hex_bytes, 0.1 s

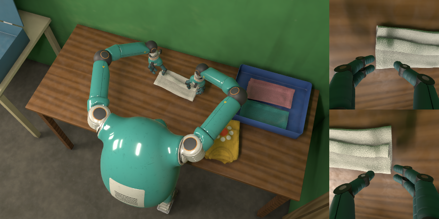R 118 1688 998, -14 99 7, 91 16 -38, 40, tips 0 -29 146, 12 27 147, -12 27 147. L -94 1691 1129, 14 99 -7, 88 -15 -44, 40, tips 0 29 146, 12 -28 147, -12 -28 147. Base. Camera 1775, -3 89 46, 100 3 0

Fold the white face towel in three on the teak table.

7EF80A8A2803807820AF88008008008008008008008008007CC7EA8937FF8067E9AEB800800800800800800800800800800800800
